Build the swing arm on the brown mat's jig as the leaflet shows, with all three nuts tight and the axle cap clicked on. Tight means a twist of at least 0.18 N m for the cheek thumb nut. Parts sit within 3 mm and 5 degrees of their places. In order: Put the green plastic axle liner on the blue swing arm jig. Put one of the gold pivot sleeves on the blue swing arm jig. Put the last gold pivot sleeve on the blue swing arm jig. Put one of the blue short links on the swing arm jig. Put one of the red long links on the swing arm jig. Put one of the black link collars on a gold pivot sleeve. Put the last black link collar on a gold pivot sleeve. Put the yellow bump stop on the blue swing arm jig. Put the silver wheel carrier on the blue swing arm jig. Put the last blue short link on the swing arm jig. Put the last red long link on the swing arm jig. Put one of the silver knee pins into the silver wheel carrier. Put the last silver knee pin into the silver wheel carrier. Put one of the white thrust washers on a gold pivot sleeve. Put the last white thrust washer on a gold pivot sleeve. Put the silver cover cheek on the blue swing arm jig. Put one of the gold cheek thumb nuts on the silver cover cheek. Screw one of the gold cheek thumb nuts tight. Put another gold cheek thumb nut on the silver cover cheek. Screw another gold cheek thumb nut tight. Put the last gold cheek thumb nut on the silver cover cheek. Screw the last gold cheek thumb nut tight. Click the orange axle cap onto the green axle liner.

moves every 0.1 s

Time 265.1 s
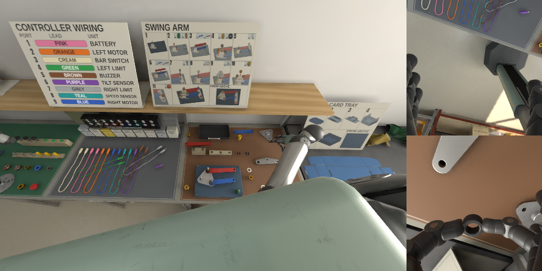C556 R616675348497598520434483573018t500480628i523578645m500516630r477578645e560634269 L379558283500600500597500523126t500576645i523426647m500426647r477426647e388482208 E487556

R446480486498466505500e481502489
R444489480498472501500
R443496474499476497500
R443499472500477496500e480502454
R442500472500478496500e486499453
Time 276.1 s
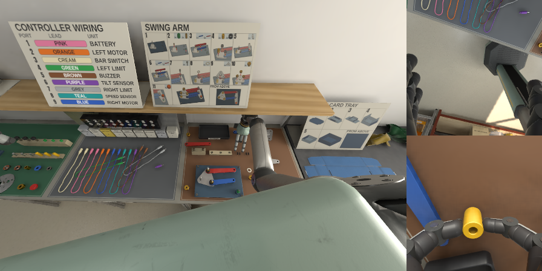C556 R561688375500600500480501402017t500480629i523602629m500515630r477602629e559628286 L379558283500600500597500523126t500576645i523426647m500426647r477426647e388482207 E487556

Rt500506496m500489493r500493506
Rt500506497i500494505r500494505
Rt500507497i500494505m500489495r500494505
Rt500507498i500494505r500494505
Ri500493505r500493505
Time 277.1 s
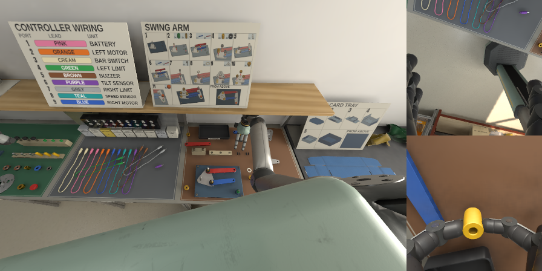C556 R561685374500600501479501402015t500481628i523586642m500514630r477586642e558628285 L379558283500600500597500523126t500576645i523426647m500426647r477426647e388482207 E487556

R504496455506508504500
R499494443506508504500i500497502
R490489444504505502500i500496502
R473482452500499498500e486505453
R460476461497493495500
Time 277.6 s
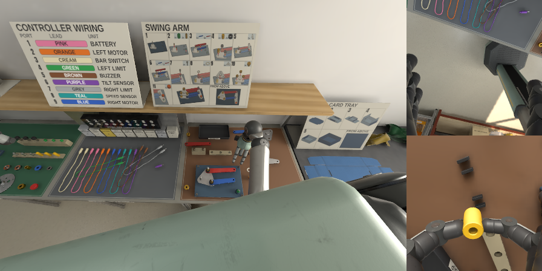C556 R553679348498600508473507404015t500481628i523581644m500514630r477586642e548635257 L379558283500600500597500523126t500576645i523426647m500426647r477426647e388482208 E487556

R460477470496492494500
R468481477496493495500i500498501
R483489487
hold
hold
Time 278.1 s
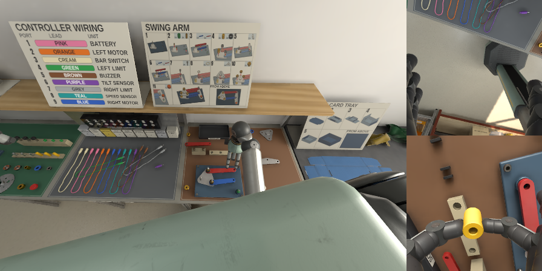C556 R542673339504600504481505402015t500481628i523579645m500514630r477586642e548635250 L379558283500600500597500523126t500576645i523426647m500426647r477426647e389482208 E487556

hold
R501500499
Re501497501 L501497499e500497501
R501500499e504493500 L501492499e500492501
Re507488500 L502486499e500487501
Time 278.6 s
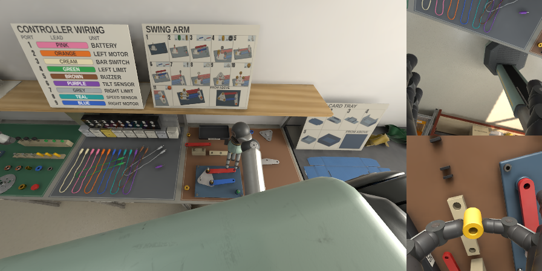C556 R542675339504600504481504402015t500481628i523579645m500514630r477586642e548636250 L379558283500600500597500523126t500576645i523426647m500426647r477426647e389483207 E487556

Re508485499 L502484499e499485502
Re508484499 L502483499e499484501
Re508485500 L502485499e500485501
R500499499e506489500 L502488499e500488501
Re503493500 L501492499e500493501
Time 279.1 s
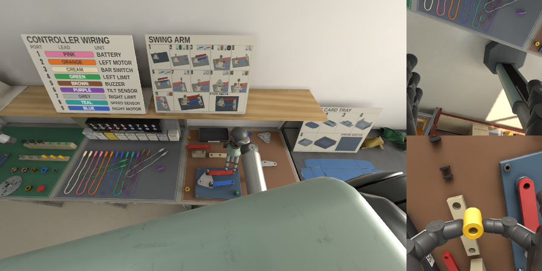C556 R542683339504600504481504402015t500481628i523579645m500514630r477586642e552636249 L379559283500600500597500523126t500576645i523426647m500426647r477426647e388483208 E487556

hold
hold
hold
hold
R484495489499498502500
R466492479498495503500
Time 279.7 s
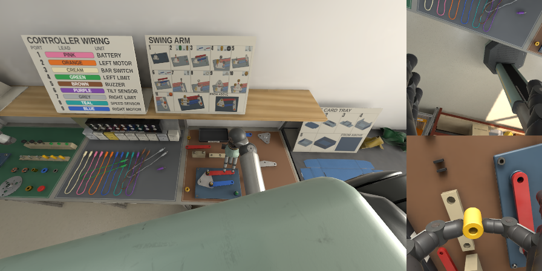C556 R537682336502600503483503401015t500481628i523579645m500514630r477586642e550635248 L379558283500600500597500523126t500576645i523426647m500426647r477426647e388482207 E487556

R454489473498494504500 L501499498
R450488470499493504500
R449488469498493504500e495497483
R450489469498495504500e504499487
R453492466498501502500e511500492
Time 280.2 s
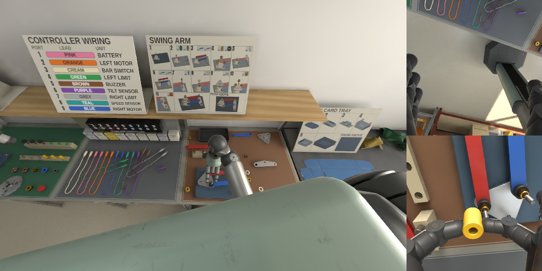C556 R510676320496600500493500400015t500481628i523579645m500514630r477586642e547634239 L379559283500600500597500523126t500576645i523426647m500426647r477426647e389482208 E487556

R458496462497507498500
R468501464497510497500
R479506471498509497500
R490506483499505499500
R498502495500502500500
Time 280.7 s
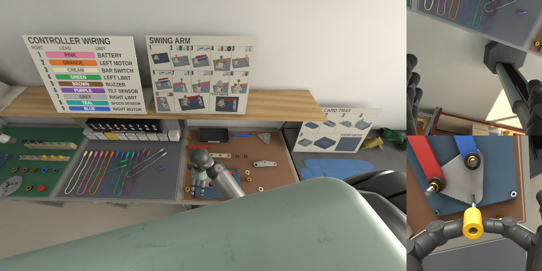C556 R497678305500600497480498402015t500481628i523579645m500514630r477586642e554635239 L379559283500600500597500523126t500576645i523426647m500426647r477426647e389482208 E487556

hold
hold
R501502499499500501500
R501505499t500506498m500488493
R501507499
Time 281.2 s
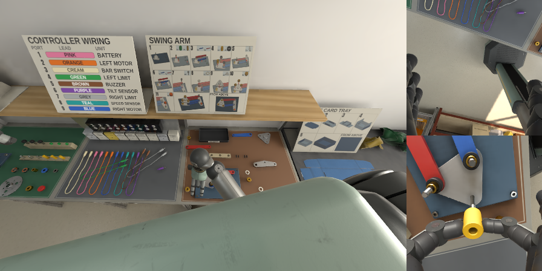C556 R497679305500600496480496402015t500481629i523579645m500514630r477587642e553635238 L379559283500600500597500523126t500576645i523426647m500426647r477426647e389482208 E487556

R502508499
R502511499
R501514500
R501516500
R501516500
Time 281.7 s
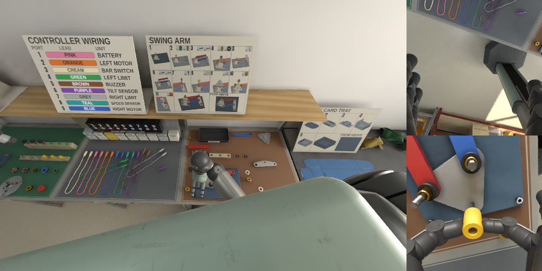C556 R497687305500600496480496402015t500481629i523579645m500514630r477587642e555635239 L379559283500600500597500523126t500576645i523426647m500426647r477426647e389482208 E487556

R501516500
R501516500
R501513500
R502509500
R502505500
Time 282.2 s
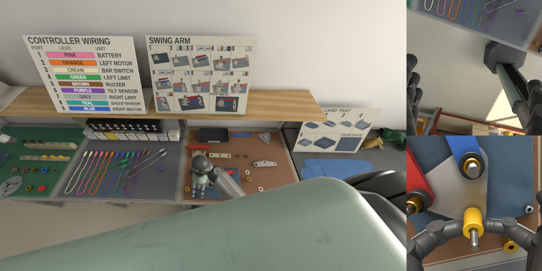C556 R497694305500600497480497402015t500481629i523579645m500514630r477587642e558635241 L379559283500600500597500523126t500576645i523426647m500426647r477426647e389482208 E487556

hold
R501500500
hold
Rt500504498m500490495r500502499
Rt500501499m500496498r500501500
Rt500499500m500500501
Rm500501500
Rt500499500
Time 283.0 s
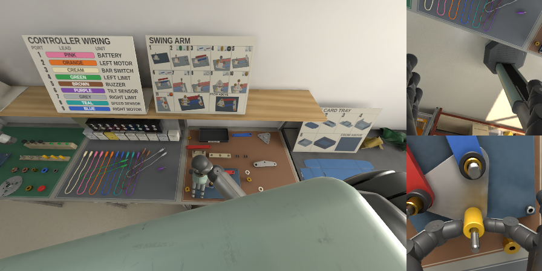C556 R497694305500600497480497402019t500480629i523579645m500517631r477586642e558635241 L379559283500600500597500523126t500576645i523426647m500426647r477426647e389482208 E487556

Rt500499500m500500499
Rt500496500i500502499m500503499r500502499
Rt500495500m500504499
Rt500497500m500505500
Ri500509495m500503500r500506496
Ri500514492m500501501r500507495
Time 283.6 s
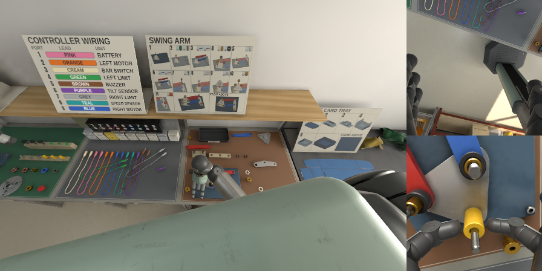C556 R497694305500600497480497402027t500476628i523585642m500521630r477590639e558635241 L379559283500600500597500523126t500576645i523426647m500426647r477426647e389482208 E487556

Ri500513491
Ri500510492r500505496
Rr500510492
Ri500506495
R501498499t500499501m500502500
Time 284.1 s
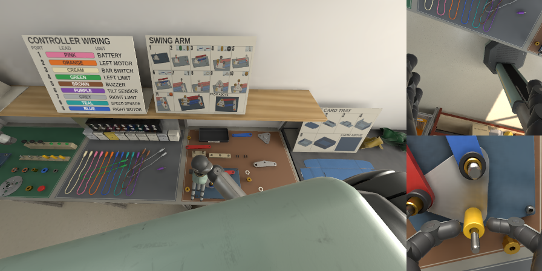C556 R497694305500600497480497402027t500476628i523594636m500521631r477600632e558635241 L379559283500600500597500523126t500576645i523426647m500426647r477426647e389482208 E487556

R501488499t500495501m500506500r500504496
R501478499t500492500i500504497m500509500
R501474500t500492500m500508500r500502498
R504475501500503500500t500494500i500504497r500504496
R520481505501515500500i500504496r500504496
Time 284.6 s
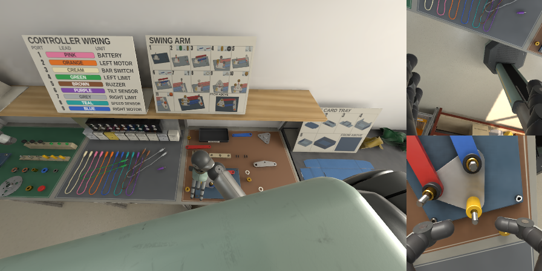C556 R499683306499600497475497403045t500468629i523598633m500531631r477600631e555635238 L379559283500600500597500523126t500576645i523426647m500426647r477426647e389482208 E487556

R537486510501529500500i500504496r500503497
R549490513501539499500
R555491515501545499500r500502498
R558494516501547499500
R557499516500548499500e511499495 L501499499
